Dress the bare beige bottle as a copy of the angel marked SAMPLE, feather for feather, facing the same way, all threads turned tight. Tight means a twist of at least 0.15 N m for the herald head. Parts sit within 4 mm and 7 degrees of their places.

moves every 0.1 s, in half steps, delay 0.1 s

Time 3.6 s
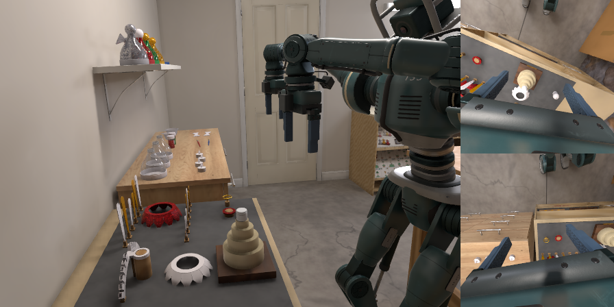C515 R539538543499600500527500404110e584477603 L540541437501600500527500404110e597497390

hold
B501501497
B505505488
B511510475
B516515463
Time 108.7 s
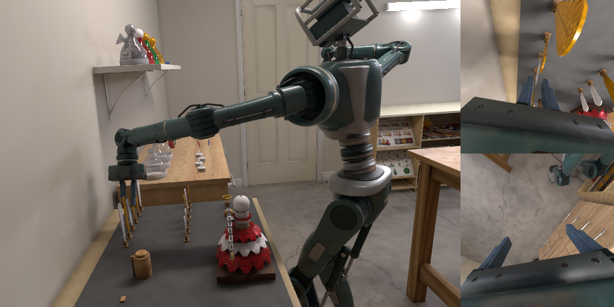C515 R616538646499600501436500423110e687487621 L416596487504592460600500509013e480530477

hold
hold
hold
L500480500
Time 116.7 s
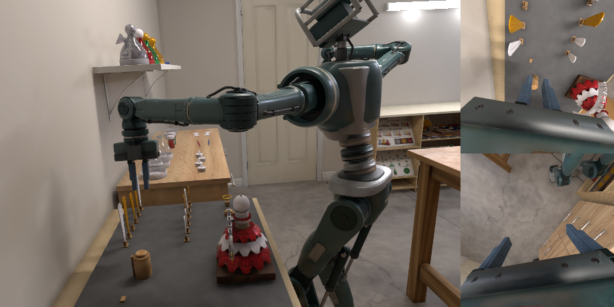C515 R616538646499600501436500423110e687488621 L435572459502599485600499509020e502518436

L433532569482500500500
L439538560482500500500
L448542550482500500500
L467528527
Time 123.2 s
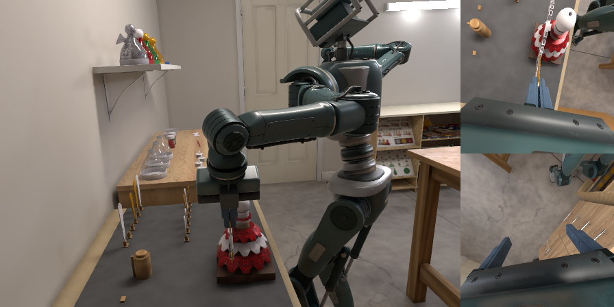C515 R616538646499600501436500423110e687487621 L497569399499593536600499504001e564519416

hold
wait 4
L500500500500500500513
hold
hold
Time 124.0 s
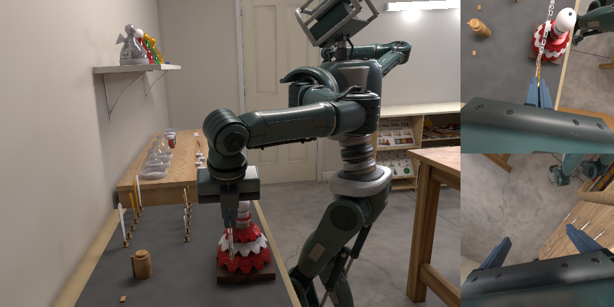C515 R616538646499600501436500423110e687487621 L498569399499593536600499504005e564519416

hold
hold
hold
L499478490
L495456486500500500506
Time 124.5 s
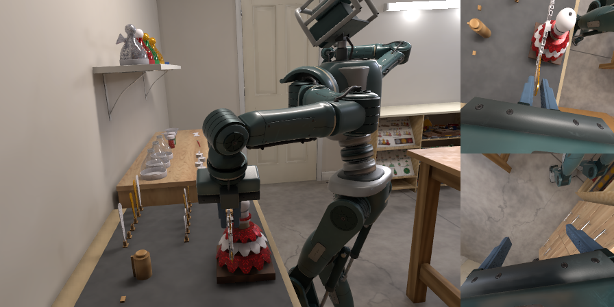C515 R616538646499600501436500423110e687487621 L498569399499593536600499504014e564519416

L472444501492500500500
L445448525486500499500
L427468550483498499500
L419492562483498499500e457490501
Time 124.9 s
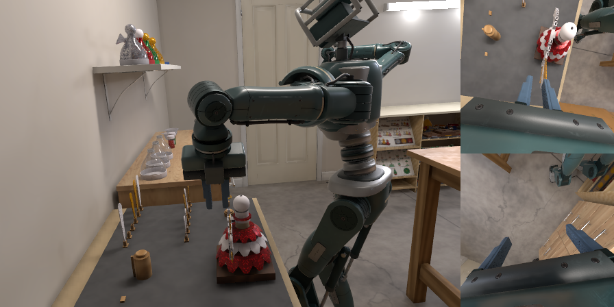C515 R616538646499600501436500423110e687487621 L490558401500596529600499505020e560513415

L418506568483498499500e450496502
L418512571483500499500e442494504
L421514571483500499500e436494506
L420516572484498501500e426496510
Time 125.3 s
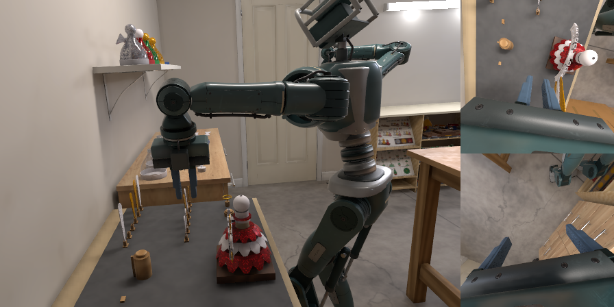C515 R616538646499600501436500423110e687488621 L473560416501599517600498506020e549511416

L421520571484498501500e427498515
L423522569483498499500e424502520
L423524569483498499500e414508527
L421524571483500499500
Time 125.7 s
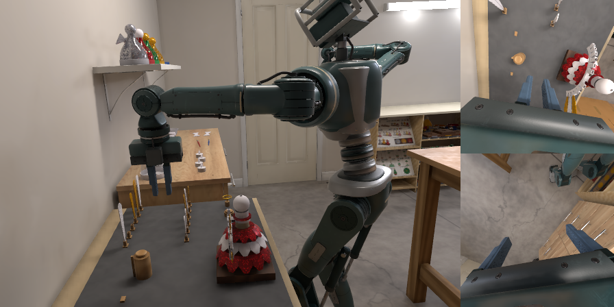C515 R616538646499600501436500423110e687488621 L456564431501600504600498507020e532510419

L423526569483500502500
L424528571483498502500
L425528570483498499500
L425530570483500499500
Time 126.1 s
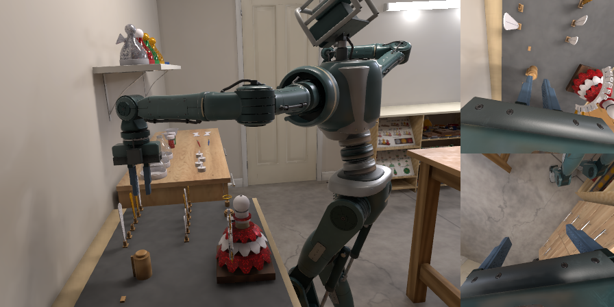C515 R616538646499600501436500423110e687487621 L440570446502600492600499508020e513513427

L424534568482500500500
L427536565482498500500
L433540557484498501500
L442542549487500501500
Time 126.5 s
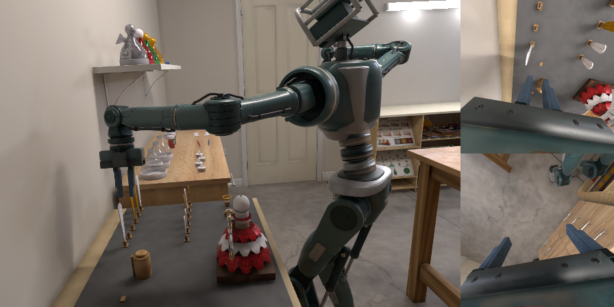C515 R616538646499600501436500423110e687487621 L424577460503598479600499509020e495521443

L466528528490500501500
hold
hold
hold
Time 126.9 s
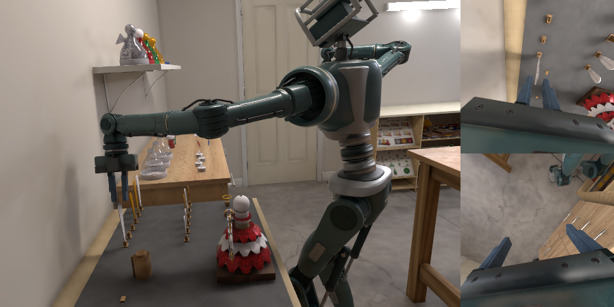C515 R616538646499600501436500423110e687487621 L418582465503596474600500510020e487525455

hold
hold
L500516494
L500534492
L499542490
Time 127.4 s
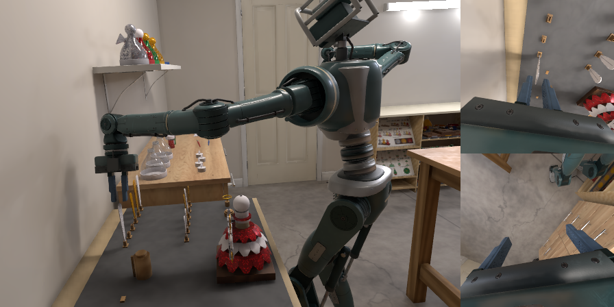C515 R616538646499600501436500423110e687487621 L418583464502597474600500509020e488525455

L500536492
L500522494
hold
hold
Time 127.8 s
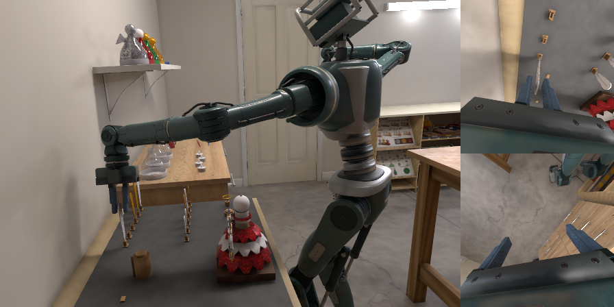C515 R616538646499600501436500423110e687487621 L418590463503596474600500510020e488527455

L500500500500500500480
hold
hold
hold
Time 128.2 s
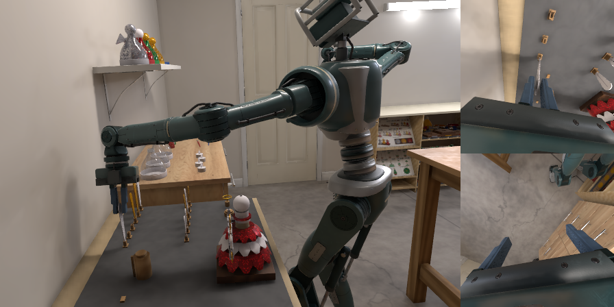C515 R616538646499600501436500423110e687487621 L418591463503597474600500509009e488527455

hold
hold
L500480500
L500460500
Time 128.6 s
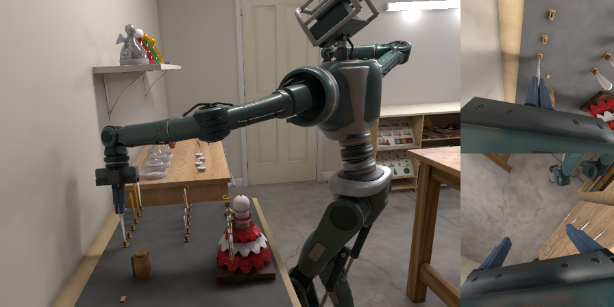C515 R616538646499600501436500423110e687487621 L418591463503597474600500509001e488527455

L499442499
L504434496501500501500
L531440478508500500500
L559450452513502499500
